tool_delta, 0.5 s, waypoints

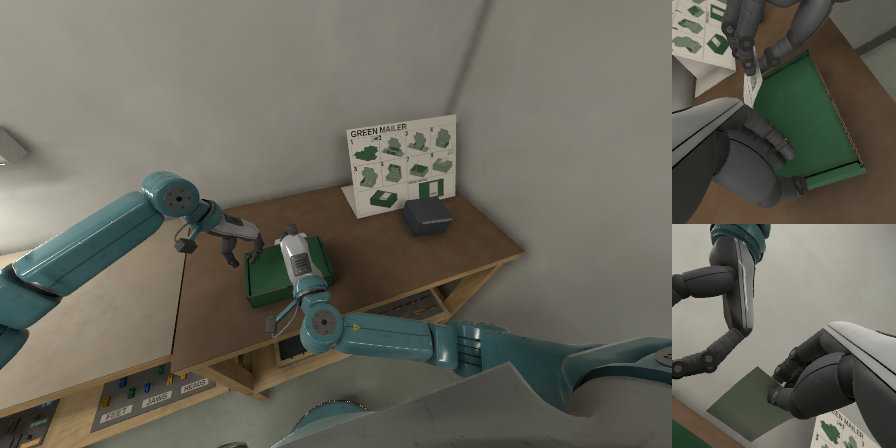R -109 416 335, -27 53 81, -16 -85 50, 0, tips 15 43 123, 22 53 124, 4 54 125. L -223 457 307, -18 97 -19, -79 -25 -55, 21, tips 15 -28 124, 21 -65 125, 4 -65 125. Base. Head -16 47. Camera 585, 0 73 68, 100 0 0

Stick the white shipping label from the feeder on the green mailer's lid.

R500467515500500500501t501514495i499490496m500495497 L500500500500500500501t500501500i500500500m500500500 B500500500 E500500
